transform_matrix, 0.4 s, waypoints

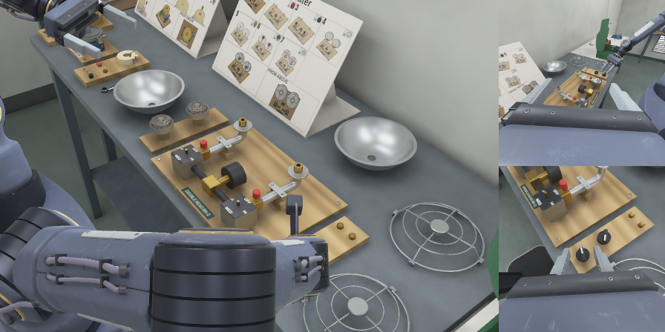R 428 -240 46, 34 58 -74, 87 -50 1, 45. L 367 236 296, 48 -84 -26, -87 -48 -7, 110. Base. Camera 39 -691 765, 44 62 -65, 81 -58 -1
right matrix: 0.365 0.867 0.338 0.428 0.645 -0.498 0.580 -0.240 0.671 0.007 -0.741 0.046; gripper: 0.045
left matrix: 0.070 -0.873 0.483 0.367 -0.258 -0.484 -0.837 0.236 0.964 -0.066 -0.259 0.296; gripper: 0.110
base: 0.000 0.000 0.000

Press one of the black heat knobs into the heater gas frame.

right matrix: 0.367 0.867 0.338 0.430 0.645 -0.498 0.579 -0.237 0.670 0.006 -0.742 0.021
left matrix: 0.069 -0.873 0.483 0.367 -0.258 -0.483 -0.837 0.236 0.964 -0.067 -0.258 0.296
